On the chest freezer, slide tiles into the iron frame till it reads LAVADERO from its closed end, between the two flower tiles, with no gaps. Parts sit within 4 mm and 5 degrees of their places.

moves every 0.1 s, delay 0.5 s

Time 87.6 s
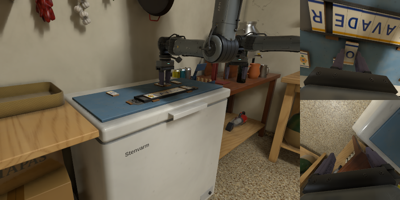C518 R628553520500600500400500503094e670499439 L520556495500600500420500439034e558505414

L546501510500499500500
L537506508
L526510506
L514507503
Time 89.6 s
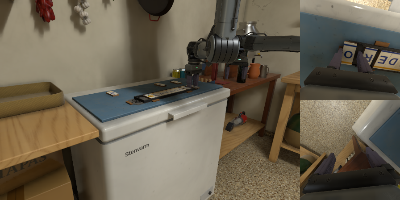C518 R628553520500600500400500503094e670499439 L557562500500600500421500438045e559505411

L497500498
hold
hold
L500491501
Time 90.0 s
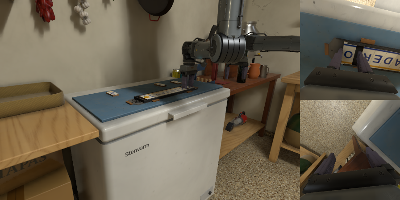C518 R628553520500600500400500503094e670499439 L549562494501600500421501438045e560504405

L500483503
L497485512
L495493523500501500500
L493498534500502500500
L491499541
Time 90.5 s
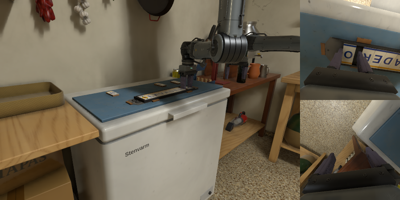C518 R628553520500600500400500503094e670499439 L548562492501600500421500438045e560504403

L489499544500502500500
L489500544
L490500544501502500500
L490500543501502500500
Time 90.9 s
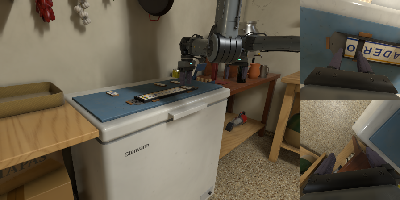C518 R628553519500600500400500503094e670499439 L547557498500600500421500438045e558504409

L492503534
L494506524500501501500
L497505511
hold
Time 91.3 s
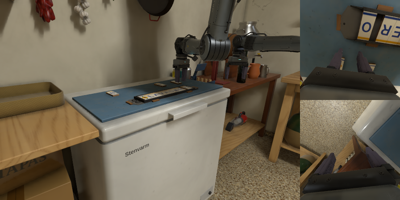C518 R628553520500600500400500503094e670499439 L543557517500600500420500441045e557504428

hold
hold
hold
L501505501500502500500
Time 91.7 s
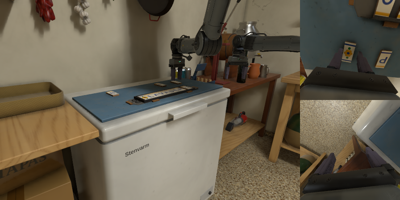C518 R628553520500600500400500503094e670499439 L539558532500600500418500442045e556500443

L502509501500503499500
L501509501
L500508501
L500505500
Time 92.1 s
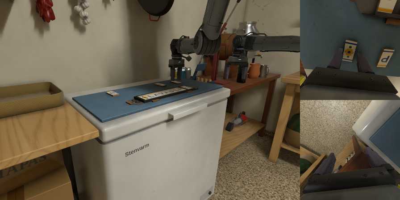C518 R628553520500600500400500503094e670499439 L539558533500600500418500443045e555500444

hold
hold
L500500500500500501485
hold
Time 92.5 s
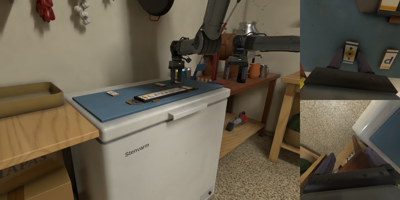C518 R628553520500600500400500503094e670499439 L539561533501600500417500445045e556500445

L499500500500500500500
hold
hold
hold
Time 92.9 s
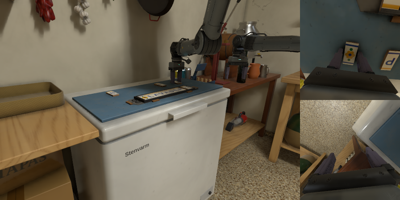C518 R628553520500600500400500503094e670499439 L539562533501600500417500445045e556499445

L501498500
L501490500
L501483498
L508485489500499500500
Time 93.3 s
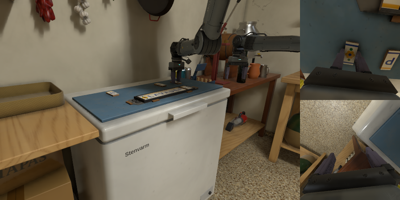C518 R628553520500600500400500503094e670499439 L539563533500600500417500445034e556499445

L517492478500498500500
L525498467500497500500
L530500460500497500500
L533500458500497500500
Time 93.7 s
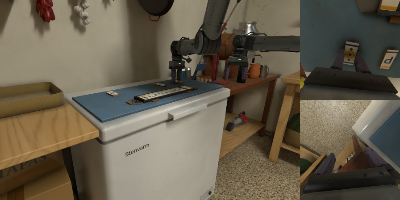C518 R629553520500600500400500503094e670499439 L540560533500600500417500445034e556500445

L532501459499497499500
L525506467499497499500
L518511477
L510508488500499500500
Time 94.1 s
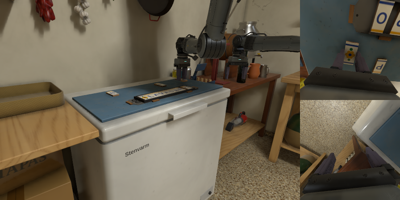C518 R629553520500600500400500503094e670499439 L548556522500600501419500442034e557503434

hold
hold
hold
L500503500
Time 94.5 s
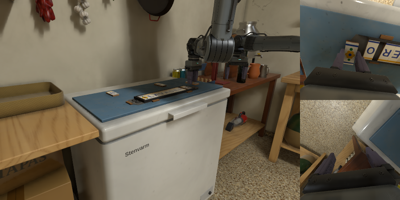C518 R628553519500600500400500503094e670499439 L560558506500600500421500438034e557505417

L500505500
L499506500
L498506499500500500511
L496504496
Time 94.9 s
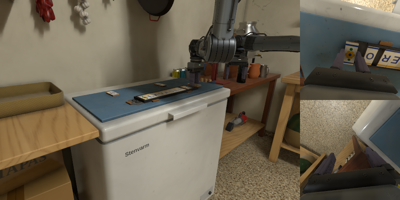C518 R628553520500600500400500503094e670499439 L562559504500600500422500438034e558505414

L492501493
L488500490
L485500488
L485500488
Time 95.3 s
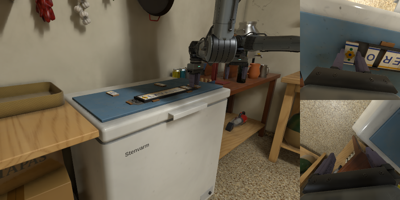C518 R628553520500600500400500503094e670499439 L561562504500600500422500438034e558505414

L486500489
L492500494
hold
L500500500
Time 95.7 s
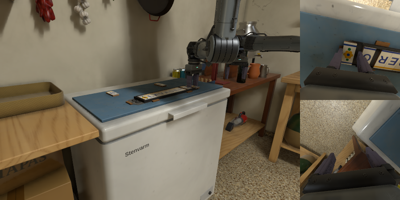C518 R628553520500600500400500503094e670499439 L557562500500600500422500438045e559505411

hold
L500499500
L500494500
L502489502
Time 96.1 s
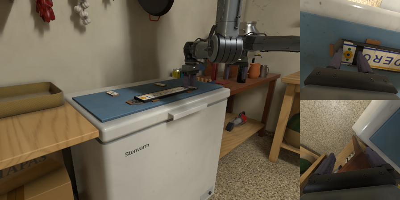C518 R628553520500600500400500503094e670499439 L553562497500600500422500438045e559504407

L512491510
L522497518
L527500522
L526501521
L515506512
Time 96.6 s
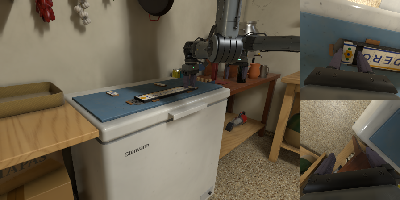C518 R628553520500600500400500503094e670499439 L553561497500600500422500438045e559504407

L503510502
L494508494
L490503491
L489500491
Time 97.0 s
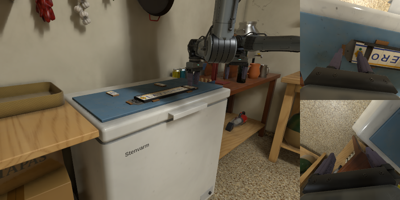C518 R629553520500600500400500503094e670499439 L561559503500600500422500438045e557505413

L489500492
L491500493
L494500495
hold
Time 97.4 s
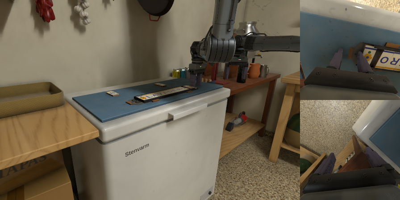C518 R629553520500600500400500503094e670499439 L564562505500600500422500438045e558505416

hold
hold
L502493502
L505486504
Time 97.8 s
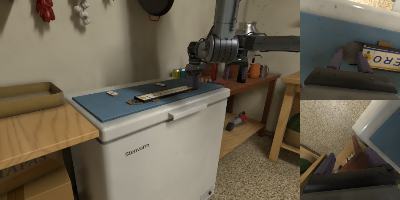C518 R628553520500600500400500503094e670499439 L559562502500600500422500438045e559505412

L506481506
L508478507
L510472508
L511468509
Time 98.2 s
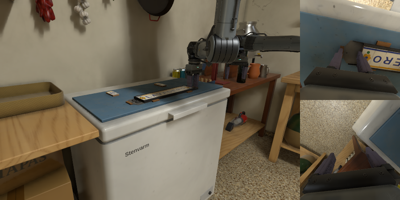C518 R629553520500600500400500503094e670499439 L559562501500600500422500438045e559505411

L510472508
L507480506
L504490503
hold
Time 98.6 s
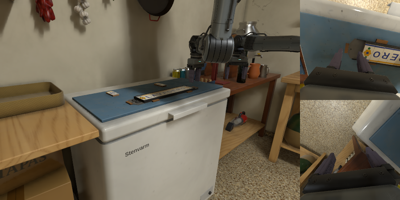C518 R628553520500600500400500503094e670499439 L562553504500600500422500438045e556505414

L500500500
hold
hold
hold
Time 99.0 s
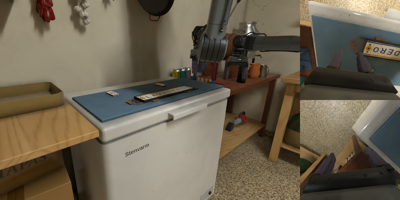C518 R628553520500600500400500503094e670499439 L566542507500600500422500438045e553504420

hold
hold
hold
hold
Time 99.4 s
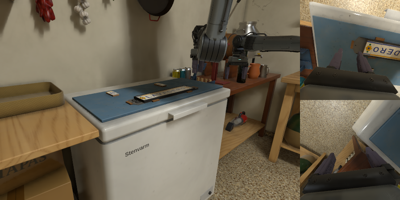C518 R628553520500600500400500503094e670499439 L566542507500600500422500438045e553504420

hold
hold
hold
hold
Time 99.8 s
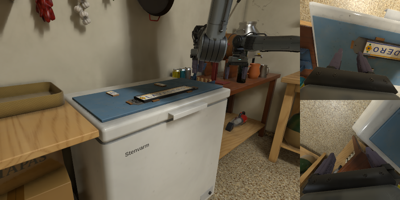C518 R628553520500600500400500503094e670499439 L566542507500600500422500438045e553504420

done
